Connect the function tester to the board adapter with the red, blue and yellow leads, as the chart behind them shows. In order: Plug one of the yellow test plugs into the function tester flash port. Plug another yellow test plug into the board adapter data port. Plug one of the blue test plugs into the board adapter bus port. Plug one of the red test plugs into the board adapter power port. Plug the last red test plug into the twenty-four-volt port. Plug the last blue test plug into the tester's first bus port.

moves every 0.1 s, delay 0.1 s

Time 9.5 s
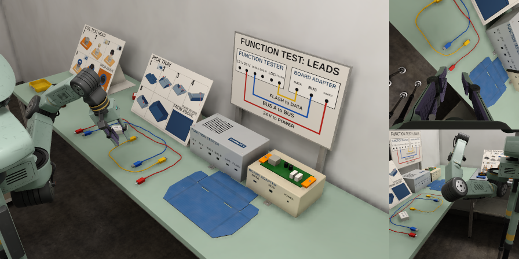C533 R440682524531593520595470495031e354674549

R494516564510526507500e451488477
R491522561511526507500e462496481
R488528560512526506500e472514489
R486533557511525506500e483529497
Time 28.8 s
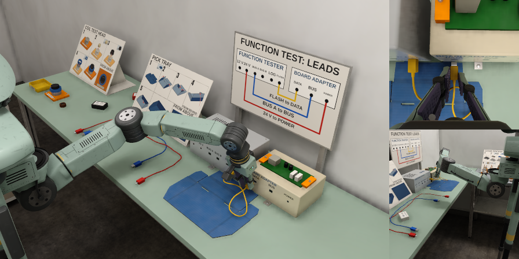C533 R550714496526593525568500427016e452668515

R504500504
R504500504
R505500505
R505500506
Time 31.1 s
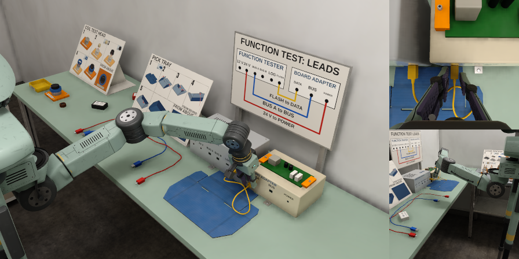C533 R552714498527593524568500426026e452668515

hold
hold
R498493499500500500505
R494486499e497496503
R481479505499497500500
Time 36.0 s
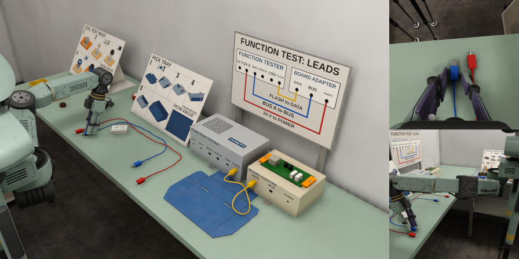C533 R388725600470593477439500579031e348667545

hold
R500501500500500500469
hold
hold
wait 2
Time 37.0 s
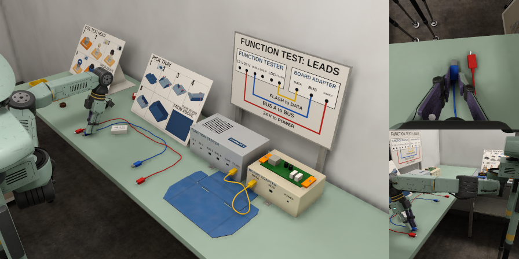C533 R388725600470593477439500579016e348667545

hold
R502493498
R505484496
R509471493500501499500
R513460491501503497500
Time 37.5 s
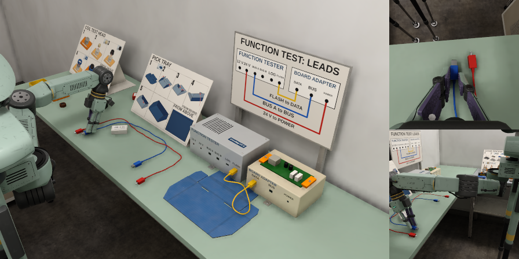C533 R389721599470593477439500579016e348664544

R516450490502507493500
R519444488503511490500
R522443485505515487500e491481487
R525446483506518485500e489491490
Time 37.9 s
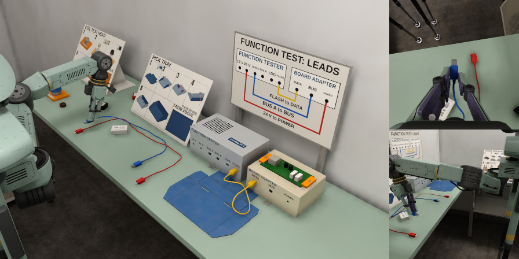C533 R396700594478596484449502586016e347655540

R530449479507520485500e490496493
R534456476507521486500e495499497
R541463472508522487500e497499498
R545470469509522487500
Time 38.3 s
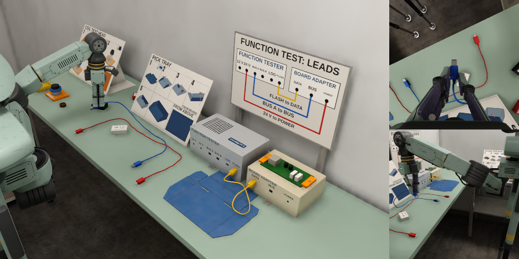C533 R409680585496600499477500597016e344653537

R548479467510522488500
R550487465510522490500
R552494463510523492500
R552498463510523494500
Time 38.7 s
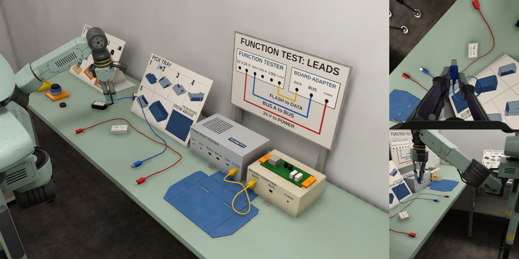C533 R429672572512598512507487599016e346653538

R552500463510524495500e523506513
R551500463510524497500e529506514
R551501463509524499500
R552500462509525500500
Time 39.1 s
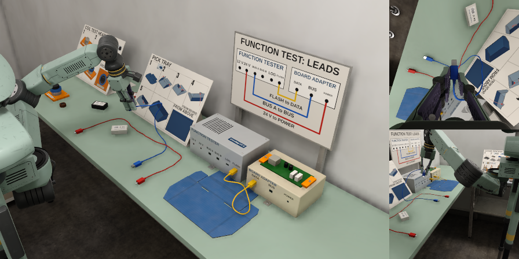C533 R450672556523595520538472588016e357654543

R551500463509524501500
R550500463509524502500
R551500462509525504500
R552500462508525504500e558501504
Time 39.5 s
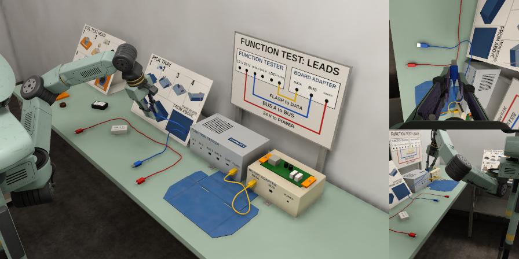C533 R471671541528593524566464566016e375649544

R551500462508524505500e561504501
R550501463507523506500e559499494
R550500463507524506500
R550499462507524506500
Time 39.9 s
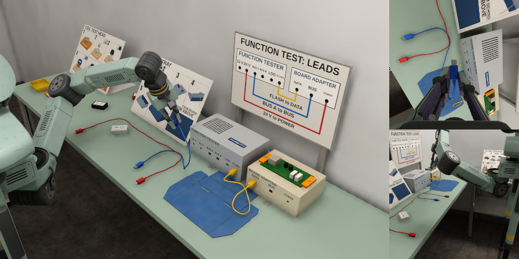C533 R492672525528593524587465535016e400649542

R550500463507524506500
R550500462507524506500
R550500463507524506500
R550501463507524506500
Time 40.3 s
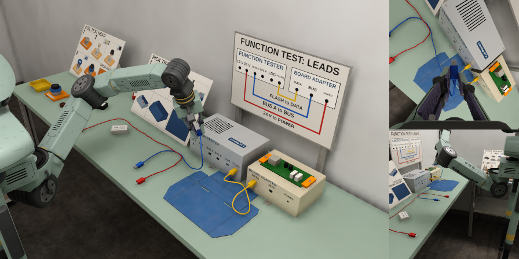C533 R512671510527594523596473500016e423646530

R551505464506525506500
R551510464506525506500
R549519467506524506500
R547527470507524506500
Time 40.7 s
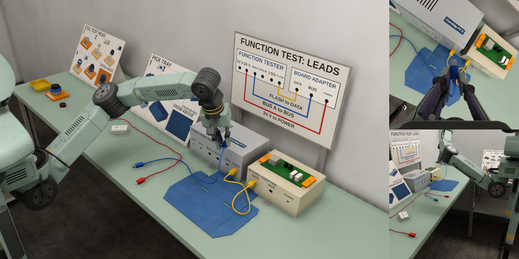C533 R533674495525594522592484465016e443649514

R543537474508524505500
R540544478508524503500
R533550484507520502500
R529555489506516501500
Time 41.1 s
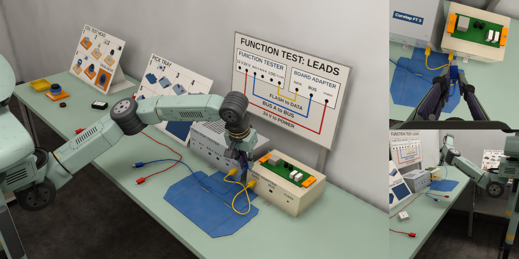C533 R550689484525594524576496435016e455658503

R522552493504510500500
R517547496
R512535498
R508524499500500500500
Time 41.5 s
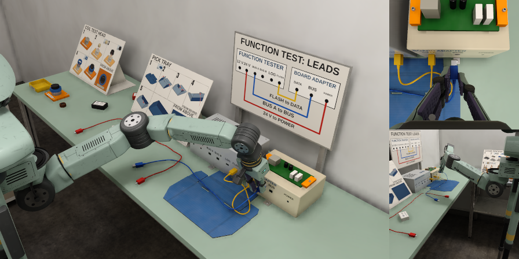C533 R558710481527593525568500427016e460667501

R504511500
R501504500
hold
hold
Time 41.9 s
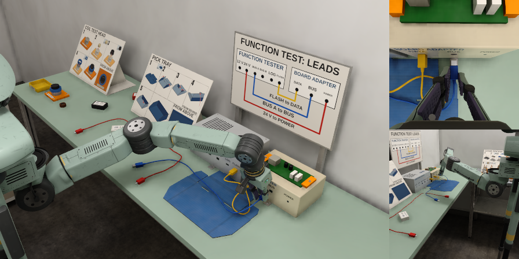C533 R560714480527593525568500427016e461668500

R500500501
R501500502
R503500503
R504500504
R504500504
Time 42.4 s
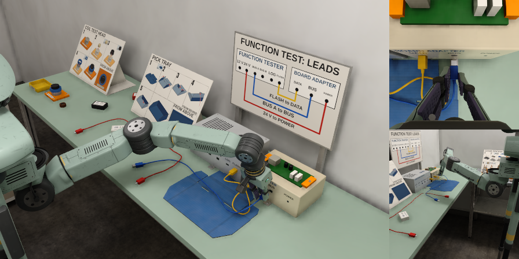C533 R561714481527593525568500427016e461669500

R504500504
R504500503
R504500503
R504500503
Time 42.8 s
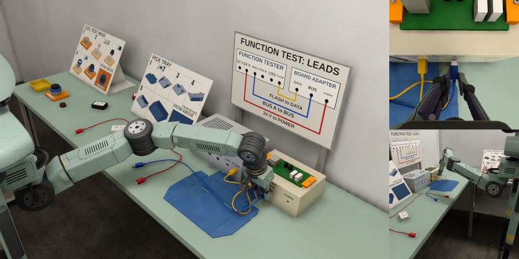C533 R562714483527593525568500427016e462669498

R503500504500500499500
R504500505
R505500505
R505500506
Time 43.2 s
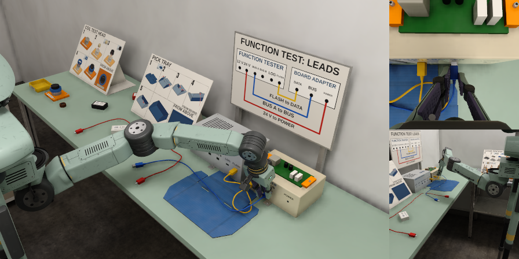C533 R563714484527593525568500426016e462670498

R505500506
R506500507
R506500506
hold
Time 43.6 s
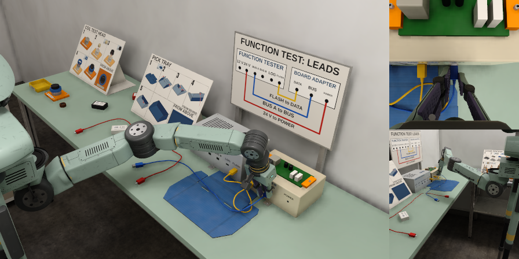C533 R564714484527593524568500426016e463670496

hold
hold
R500500501
R498500499
hold
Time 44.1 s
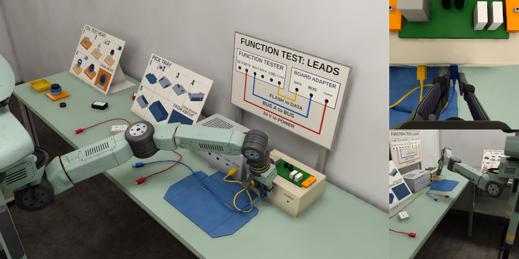C533 R564714485528593525568500426016e462670498

hold
R500499500500500500500
hold
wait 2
R500500500500500500510
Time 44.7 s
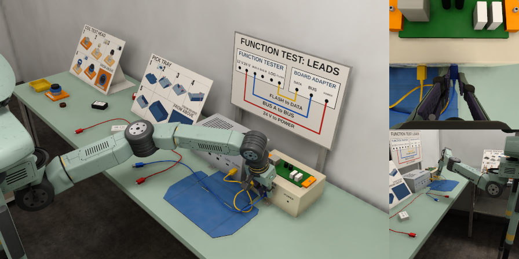C533 R564714485528593525568499426016e462670498

hold
hold
hold
hold
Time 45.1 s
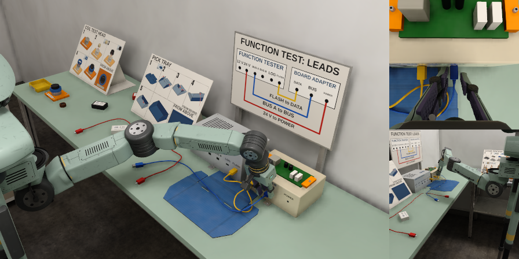C533 R564714485528593525567499426026e462670498

hold
R496492498500500501505
R491485498500499501500
R479479505499497500500
R467480515498494499500
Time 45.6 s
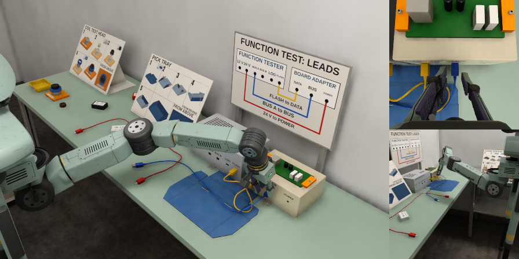C533 R560709484528593525569500427031e460667500

R455485526495487498500
R449493532492480498500
R446498536490474497500
R445500538489471496500
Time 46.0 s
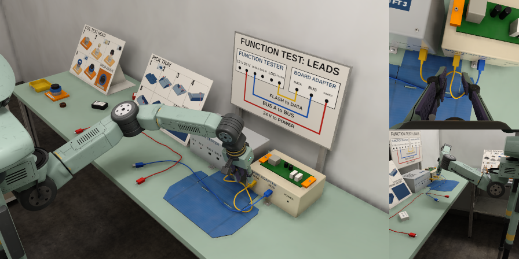C533 R541705497526594524584490447031e445661521

R445500538490470495500
R446500538491471494500
R447501537492471494500
R446501537492470494500e445502531
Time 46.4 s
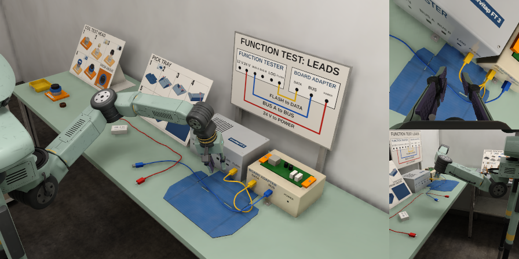C533 R519705512526594522596477487031e423660538

R446501537492470493500
R445500538492470493500
R445500538492470493500
R446501538492470493500
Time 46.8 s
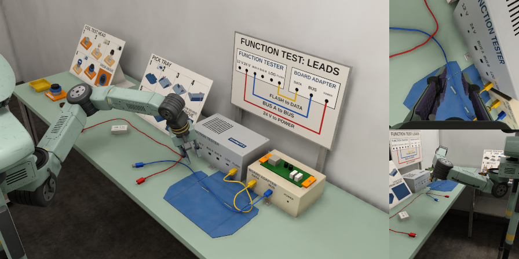C533 R497705527527594523590467530031e398661548

R447501538491470493500
R446501538491470494500
R446500537491470495500
R446501537490470496500
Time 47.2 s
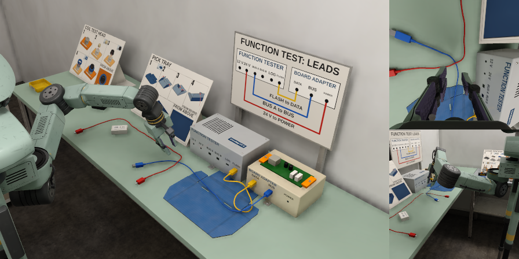C533 R475705542526594523565465567031e372664550

R447500537489471497500
R446501538489471499500e453510492
R446501537489471501500e460509491
R446501537488470502500
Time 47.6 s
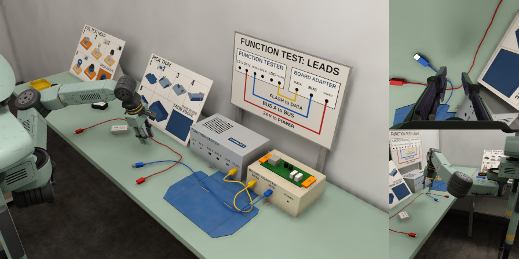C533 R453705557521596518531476592031e352668547

R446501536488471504500
R446500536488472506500
R445500537488472509500
R447500536489473510500
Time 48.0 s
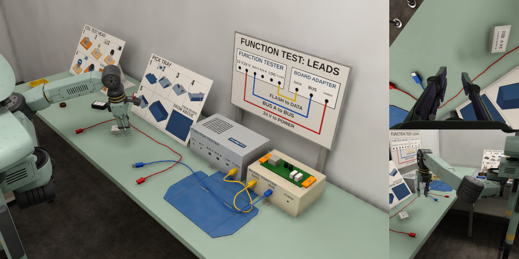C533 R431705572509599507493494600031e342668543

R445501537489473512500
R446500536490474514500
R445500536490475516500e510480498
R446501536490476517500e516480500
